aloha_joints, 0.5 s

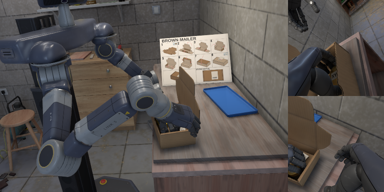R joints 56 61 -51 91 82 -89 6, 503 -222 982, -19 39 -90, 91 41 -2, 72, tips 15 4 124, 21 91 125, 4 90 125, -12 91 122, -27 92 108. L joints 22 43 -77 106 30 -63 10, 438 -85 862, 22 -11 -97, -52 83 -21, 44, tips 14 -17 124, 21 -77 126, 4 -77 125, -13 -70 121, -28 -72 110. Torso joints 526. Base. Camera 616 -858 1390, -29 87 -41, 96 28 -9
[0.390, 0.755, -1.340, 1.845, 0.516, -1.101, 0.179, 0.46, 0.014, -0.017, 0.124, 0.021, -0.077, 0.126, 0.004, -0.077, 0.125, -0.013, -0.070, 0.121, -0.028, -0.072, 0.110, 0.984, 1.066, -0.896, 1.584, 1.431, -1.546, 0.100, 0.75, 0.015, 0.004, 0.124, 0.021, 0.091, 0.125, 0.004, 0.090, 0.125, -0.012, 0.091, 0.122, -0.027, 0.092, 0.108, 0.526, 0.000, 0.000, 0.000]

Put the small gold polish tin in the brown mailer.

[0.392, 0.755, -1.340, 1.843, 0.519, -1.101, 0.178, 0.32, 0.014, -0.018, 0.124, 0.021, -0.077, 0.127, 0.004, -0.076, 0.125, -0.013, -0.070, 0.121, -0.028, -0.072, 0.110, 0.827, 1.112, -0.859, 1.362, 1.488, -1.506, 0.014, 0.75, 0.015, 0.003, 0.124, 0.021, 0.091, 0.125, 0.004, 0.090, 0.125, -0.012, 0.091, 0.122, -0.027, 0.092, 0.108, 0.525, 0.000, 0.000, 0.000]
